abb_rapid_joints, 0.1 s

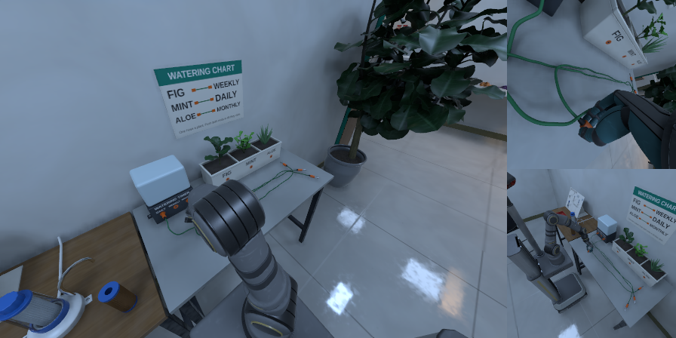R joints -32 13 -30 129 -38 43 82, 376 -69 60, -32 -3 -95, 53 -83 -16, 10, tips 13 27 104, 17 49 106, 3 50 105. Torso joints 525. Base. Camera 4 103 688, 59 -50 -63, -65 -76 0
MoveAbsJ [-31.8,13.1,-30.1,128.9,-37.8,43.5,81.9], vmax, fine, tool0;
g_MoveTo 10.3;
Set_thumb [12.7,26.8,103.9];
Set_index [17.5,48.7,105.9];
Set_middle [3.2,50.5,104.8];
Set_torso [524.8];
Set_base [0.0,0.0,0.0];

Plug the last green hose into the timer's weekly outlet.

MoveAbsJ [-21.2,14.1,-22.3,120.7,-21.2,41.6,40.2], vmax, fine, tool0;
g_MoveTo 0.0;
Set_thumb [14.4,38.8,100.1];
Set_index [17.1,38.4,101.5];
Set_middle [3.3,47.7,103.2];
